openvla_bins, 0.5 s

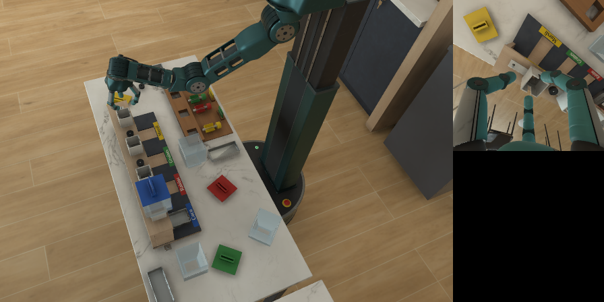R -392 -191 1445, -6 55 83, 46 75 -47, 51, tips 0 -33 152, 29 17 153, -30 18 152. Base. Camera 1347, 6 -55 -83

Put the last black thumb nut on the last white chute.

128 76 206 130 106 99 66 128 136 127 118 121 126 138 122 126 128 128 128
